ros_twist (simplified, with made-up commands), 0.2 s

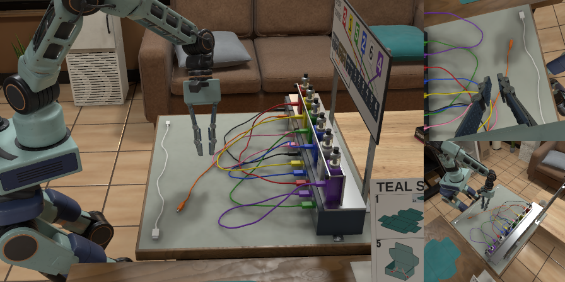R 401 -263 884, -17 -39 -91, -92 39 0, 18. Base. Camera -139 -1312 1623, 40 75 -52, 87 -49 -3

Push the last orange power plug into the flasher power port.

twist: {linear: {x: -0.203, y: -0.140, z: -0.044}, angular: {x: -0.01, y: -0.03, z: -0.91}}
gripper: {position: 0.018}
cmd_vel: {linear: {x: 0.000, y: 0.000}, angular: {z: 0.00}}
